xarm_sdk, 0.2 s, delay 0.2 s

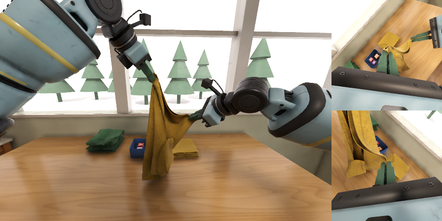R 651 -134 331, 72 46 -52, 69 -54 48, 3. L 642 27 486, 61 -44 -67, -78 -48 -40, 3. Base. Head -3 15. Camera 234 -5 472, 96 -5 -26, -5 -100 0
right.set_servo_cartesian([650.9, -134.2, 330.7, 137.1, -45.0, 84.9])
right.set_gripper_position(20)
left.set_servo_cartesian([642.2, 27.2, 486.1, -149.3, -39.2, -78.9])
left.set_gripper_position(20)
base.move(0.0, 0.0, 0.0)
head.move(-2.9, 15.0)

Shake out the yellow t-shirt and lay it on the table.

right.set_servo_cartesian([644.4, -137.6, 355.7, 136.5, -32.3, 85.3])
right.set_gripper_position(23)
left.set_servo_cartesian([638.9, 45.6, 478.6, -145.1, -28.9, -83.2])
left.set_gripper_position(0)
base.move(0.0, -0.1, 0.0)
